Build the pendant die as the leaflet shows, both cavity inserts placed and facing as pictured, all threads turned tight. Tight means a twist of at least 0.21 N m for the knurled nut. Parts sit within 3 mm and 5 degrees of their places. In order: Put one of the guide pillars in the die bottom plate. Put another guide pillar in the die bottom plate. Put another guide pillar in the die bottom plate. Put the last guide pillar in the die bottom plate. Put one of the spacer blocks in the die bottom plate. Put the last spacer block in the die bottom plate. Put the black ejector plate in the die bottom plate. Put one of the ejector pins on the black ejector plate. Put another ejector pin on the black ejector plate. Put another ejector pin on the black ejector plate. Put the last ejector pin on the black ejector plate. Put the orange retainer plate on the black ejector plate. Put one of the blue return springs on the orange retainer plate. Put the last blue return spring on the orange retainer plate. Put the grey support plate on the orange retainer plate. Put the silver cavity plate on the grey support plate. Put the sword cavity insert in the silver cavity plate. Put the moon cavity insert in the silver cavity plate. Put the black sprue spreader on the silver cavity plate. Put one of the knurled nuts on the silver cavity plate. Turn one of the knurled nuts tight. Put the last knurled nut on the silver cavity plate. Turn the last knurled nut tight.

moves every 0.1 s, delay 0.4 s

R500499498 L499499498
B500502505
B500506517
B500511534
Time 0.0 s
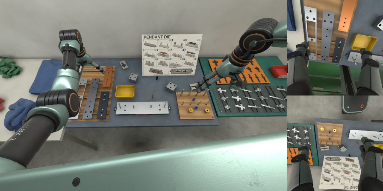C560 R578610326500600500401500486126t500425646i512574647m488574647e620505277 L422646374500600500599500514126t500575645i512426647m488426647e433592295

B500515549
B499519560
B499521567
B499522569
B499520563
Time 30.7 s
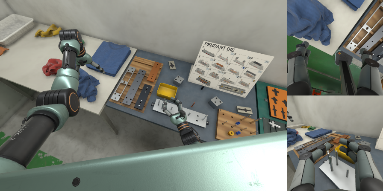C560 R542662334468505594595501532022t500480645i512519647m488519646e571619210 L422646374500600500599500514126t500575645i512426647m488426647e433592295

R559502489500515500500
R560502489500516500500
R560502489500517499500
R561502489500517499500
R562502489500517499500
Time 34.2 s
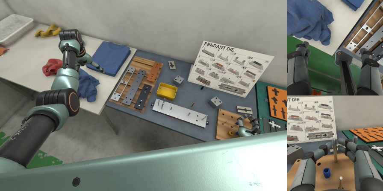C560 R659679316547507588588500453013t500485645i512514647m488515646e608609226 L422646374500600500599500514126t500575645i512426647m488426647e433592295

Rt500505498i500496498m500498499
Rt500511496i500493497m500496498
Rt500513495i500491497m500494497
Ri500491496m500493496
Ri500490496
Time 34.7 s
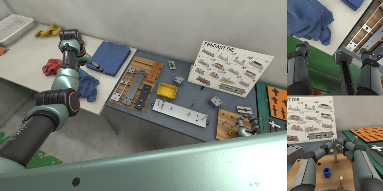C560 R659679316547507588588500453008t500485646i512511647m488510647e608609226 L422646374500600500599500514126t500575645i512426647m488426647e433592295

hold
Rm500493497
hold
R500497499
R499488500
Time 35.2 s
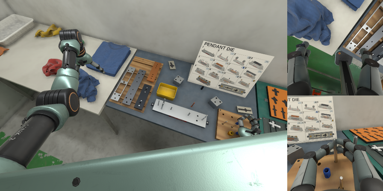C560 R658679316547507588588500453005t500488645i512510647m488510646e608609226 L422646374500600500599500514126t500575645i512426647m488426647e433592295

R495477502501499500500
R479475510500495500500
R461479520500490500500
R448485525501485500500
R443492524501481500500
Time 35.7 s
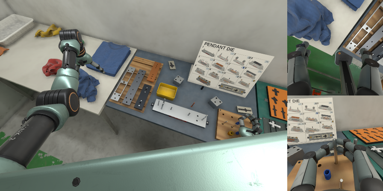C560 R658676316547507588588500453005t500488645i512510647m488511646e609607225 L422646374500600500599500514126t500575645i512426647m488426647e433592295

R442495517500478500500
R440495511500476500500
R440495501500476500500
R439496494500476500500
R439498487500479501500
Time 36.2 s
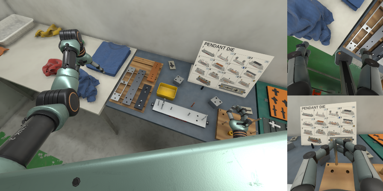C560 R634668328524507597597501476005t500488645i512510647m488511646e612603220 L422646374500600500599500514126t500575645i512426647m488426647e433592295

R442501484500483501500
R456510486500488500500
R475520490500493500500
R489517495
R496508498
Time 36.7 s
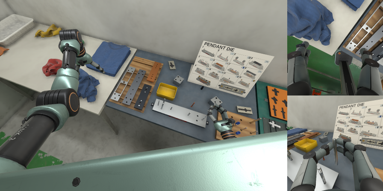C560 R601667326485507599599501515005t500488645i512510647m488511646e609604216 L422646374500600500599500514126t500575645i512426647m488426647e433592295

R499502499
hold
hold
R500499499
hold
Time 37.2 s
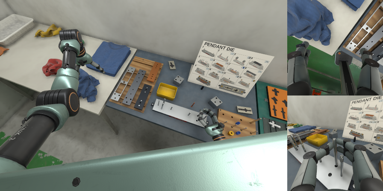C560 R591674323477507597597501523005t500488645i512510647m488511646e602609215 L422646374500600500599500514126t500575645i512426647m488426647e433592295

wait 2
R499500498500500501500
R499501497
R499501497500500501500
hold
R499501499
R500502499
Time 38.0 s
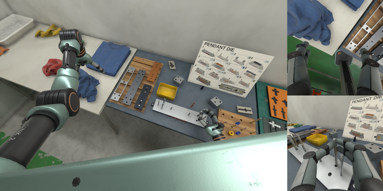C560 R591674323476507597597502524005t500488645i512510647m488511646e602609215 L422646374500600500599500514126t500575645i512426647m488426647e433592295

R500502499
hold
R499500499
hold
R500501499
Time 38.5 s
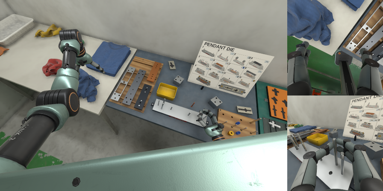C560 R591675323476507597597503524005t500488645i512510647m488511646e601610215 L422646374500600500599500514126t500575645i512426647m488426647e433592295

R500502499
R500499499
hold
hold
hold
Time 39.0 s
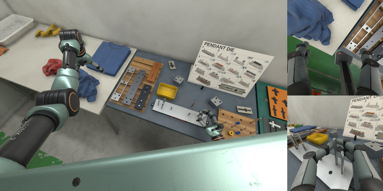C560 R591676323476507597597503524005t500488645i512510647m488511646e601610216 L422646374500600500599500514126t500575645i512426647m488426647e433592295

hold
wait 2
R500497499
R500496499
R499496499
R499497499501500500500
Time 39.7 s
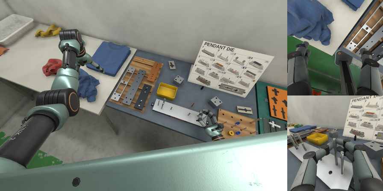C560 R591676323476507597597503524005t500488645i512510647m488511646e601610216 L422646374500600500599500514126t500575645i512426647m488426647e433592295

R500499499503500501500
R499500499503500501500
R499501500502500501500
R499502500
hold
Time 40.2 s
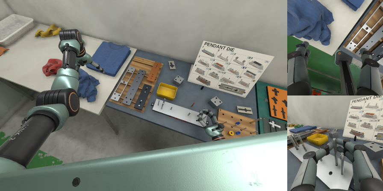C560 R591675323476506597597503524005t500488645i512510647m488511646e601610215 L422646374500600500599500514126t500575645i512426647m488426647e433592295

R500500498
R500501498
hold
R500499499
hold
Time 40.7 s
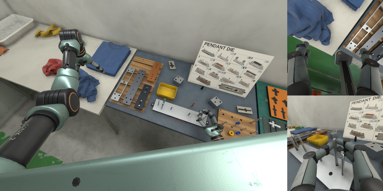C560 R591676323476503597597503524005t500488645i512510647m488511646e599612216 L422646374500600500599500514126t500575645i512426647m488426647e433592295

hold
hold
Rm500494498
hold
hold
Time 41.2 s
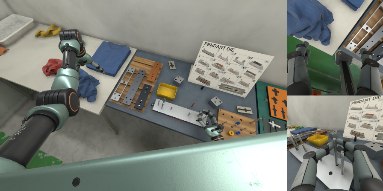C560 R591676323476503597597503524005t500488645i512510647m488511646e599612217 L422646374500600500599500514126t500575645i512426647m488426647e433592295

R500498499
R500497499
R499496499
R499496499
R499497499500500499500
R499498500499500499500
R499500500
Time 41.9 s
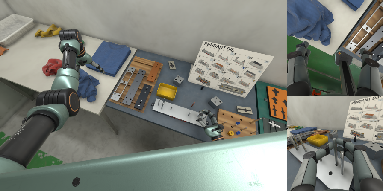C560 R591675322476504597597503524005t500488645i512510647m488511646e600611216 L422646374500600500599500514126t500575645i512426647m488426647e433592295

R500502499499500500500
R500502499
hold
R499500499
R499501499
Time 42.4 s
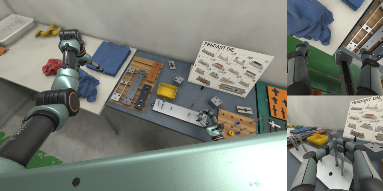C560 R591675323476505597597503524005t500488645i512510647m488511646e600610216 L422646374500600500599500514126t500575645i512426647m488426647e433592295

R500501499
R500499499
hold
hold
hold
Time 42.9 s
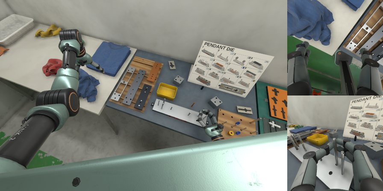C560 R591676323476505597597503524005t500488645i512510647m488511646e600611216 L422646374500600500599500514126t500575645i512426647m488426647e433592295

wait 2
R500499499
R500498499
R500497499
R500496499
R499496499
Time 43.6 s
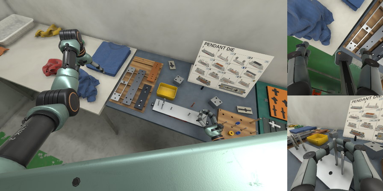C560 R591676323476505597597503524005t500488645i512510647m488511646e600611216 L422646374500600500599500514126t500575645i512426647m488426647e433592295

R499497499500500501500
R499499499500500502500
R499501499
R499502499
R500501499
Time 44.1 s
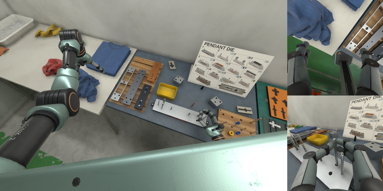C560 R591675323476506597597503524005t500488645i512510647m488511646e601610215 L422646374500600500599500514126t500575645i512426647m488426647e433592295

R500501499
hold
R499500499
R500500499
R500501499
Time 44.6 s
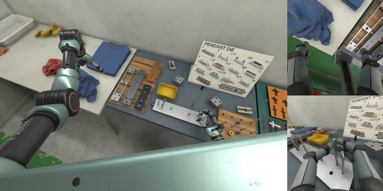C560 R591676322476505597597505524005t500488645i512510647m488511646e600611216 L422646374500600500599500514126t500575645i512426647m488426647e433592295

hold
R499500499
R500502499
R500504499
R499504499
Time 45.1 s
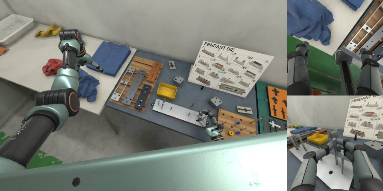C560 R591677323476505597597505524005t500488645i512510647m488511646e599611216 L422646374500600500599500514126t500575645i512426647m488426647e433592295

R499504500
R500504499
R500502499
hold
R499500499
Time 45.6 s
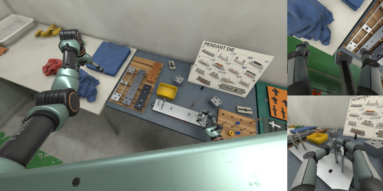C560 R591678323476505597597505524005t500488645i512510647m488511646e598612217 L422646374500600500599500514126t500575645i512426647m488426647e433592295

hold
Rt500507497i500493497m500495498
Rt500502499i500498499m500498499
Rt500499500i500501500m500501500
Rt500498500i500502500m500502500
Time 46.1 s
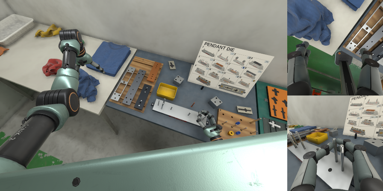C560 R591680323476505597597505524005t500488645i512510647m488511646e598613218 L422646374500600500599500514126t500575645i512426647m488426647e433592295

Rt500497500i500503500m500504500
Rt500496500i500505500m500505500
Rt500494500i500507500m500505500
Rm500504500
hold
hold
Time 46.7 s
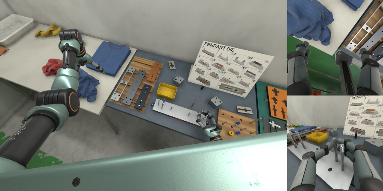C560 R591680323476505597597505524011t500485645i512513647m488514646e597613218 L422646374500600500599500514126t500575645i512426647m488426647e433592295

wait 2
R500486499
R501473499
R506461497500501500500
R514456496500503500500
R529466494500507500500
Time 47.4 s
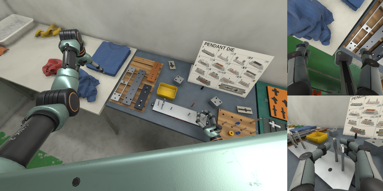C560 R591680323476505597597505524022t500480646i512519647m488519646e597613218 L422646374500600500599500514126t500575645i512426647m488426647e433592295

R545481492501511499500
R554492491501516499500
R556498491501519499500
R555501490501521499500
R556501489500522498500
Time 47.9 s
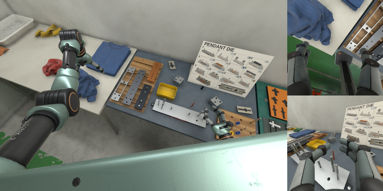C560 R598662322481506598598505519022t500480646i512519647m488519646e612599212 L422646374500600500599500514126t500575645i512426647m488426647e433592296

R557501489500523498500
R555501491500523499500
R556501491500522499500
R557502491499521499500
R555503491499518499500
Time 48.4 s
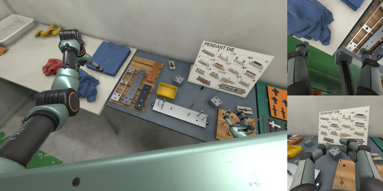C560 R628661317514506599599503486022t500480646i512519647m488519646e618592213 L422646374500600500599500514126t500575645i512426647m488426647e433592295

R553504491500516499500
R540511492500511499500
R525517495500506499500
R510512497500503500500
R502504498
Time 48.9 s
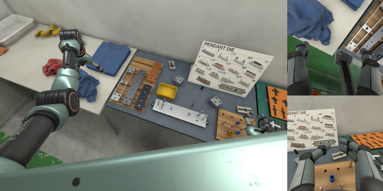C560 R659662313548507587588501452022t500480646i512519647m488519646e621592218 L422646374500600500599500514126t500575645i512426647m488426647e433592295

hold
hold
R500511500
R501524501500501499500
R500526500
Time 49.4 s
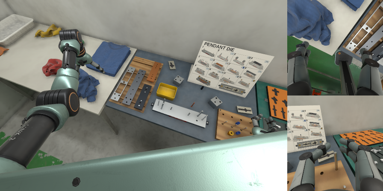C560 R671668311557507582582500443022t500480646i512519647m488519646e617598222 L422646374500600500599500514126t500575645i512426647m488426647e433592295

R499520500500500500500
R498511499
hold
hold
hold
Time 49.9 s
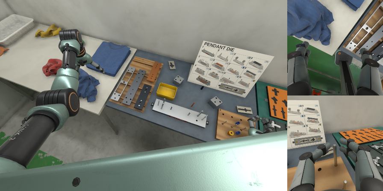C560 R671676311558507581581499442022t500480646i512519647m488519646e611606227 L422646374500600500599500514126t500575645i512426647m488426647e433592295

R500499499t500504500i500495500m500496500
Rt500505500
Rt500505500i500495500m500495500
Rt500505500i500494500m500495500
Rt500505500i500495500m500495500
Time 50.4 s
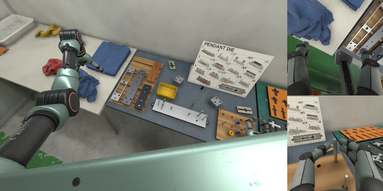C560 R671679311558507581582500442022t500480646i512519647m488519646e609609229 L422646374500600500599500514126t500575645i512426647m488426647e433592295

Rt500505500i500494500m500495500
Rt500501500i500499500m500495500
Rt500502499i500498499m500499500
Rt500506497i500495497m500497498
Rt500511495i500492496m500494497
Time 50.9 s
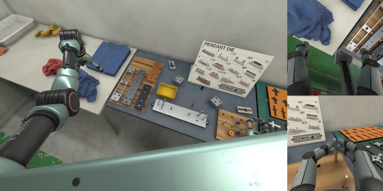C560 R671679311558507581582500442009t500487646i512512647m488513647e609609229 L422646374500600500599500514126t500575645i512426647m488426647e433592295

Rt500512495i500491497m500492497
Rm500493497
Ri500491497
hold
hold
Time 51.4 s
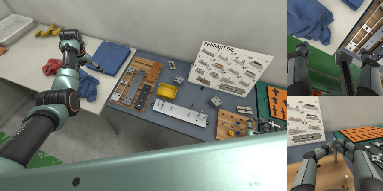C560 R671679311558507581582500442006t500488645i512510646m488511646e609609229 L422646374500600500599500514126t500575645i512426647m488426647e433592295

R499487499
R496476498
R484470496
R471468493
R459467492501501500500
